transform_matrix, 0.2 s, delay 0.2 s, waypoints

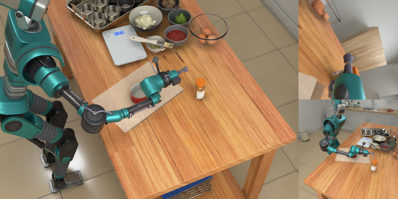R 624 -355 109, 99 14 -2, 5 -21 98, 40. Camera -8 -1489 1571, 23 57 -79, 92 -39 -2
matrix: -0.133 0.054 0.990 0.624 0.967 -0.213 0.142 -0.355 0.219 0.976 -0.024 0.109; gripper: 0.040

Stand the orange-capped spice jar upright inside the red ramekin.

matrix: -0.134 0.058 0.989 0.612 0.964 -0.222 0.143 -0.381 0.228 0.973 -0.026 0.103
